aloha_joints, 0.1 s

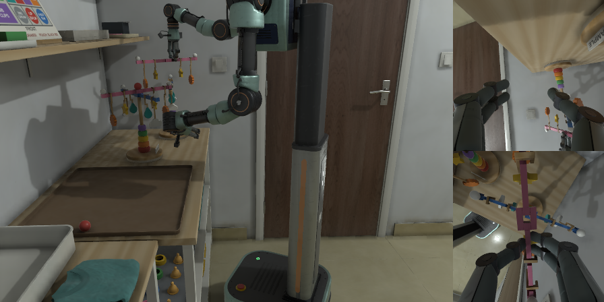R joints 68 5 45 4 -112 31, 684 -284 1248, 1 2 -100, 82 -57 0, 2, tips 0 -10 145, 12 9 146, -12 9 146. L joints -6 3 83 70 -71 163, 426 55 956, 25 -87 -43, 97 19 17, 62, tips 0 40 146, 12 -39 146, -12 -39 147. Torso joints 932. Base. Camera -372 1358 1390, 40 -86 -33, -91 -42 -2
[-0.110, 0.053, 1.452, 1.226, -1.232, 2.851, 0.49, 0.000, 0.040, 0.146, 0.012, -0.039, 0.146, -0.012, -0.039, 0.147, 1.181, 0.091, 0.792, 0.062, -1.963, 0.545, 0.01, 0.000, -0.010, 0.145, 0.012, 0.009, 0.146, -0.012, 0.009, 0.146, 0.932, 0.000, 0.000, 0.000]

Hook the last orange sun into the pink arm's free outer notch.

[-0.110, 0.054, 1.452, 1.227, -1.232, 2.851, 0.49, 0.000, 0.040, 0.146, 0.012, -0.039, 0.146, -0.012, -0.039, 0.147, 1.131, 0.091, 0.824, 0.060, -1.941, 0.685, 0.00, 0.000, 0.013, 0.133, 0.012, -0.010, 0.136, -0.012, -0.012, 0.135, 0.932, 0.000, 0.000, 0.000]
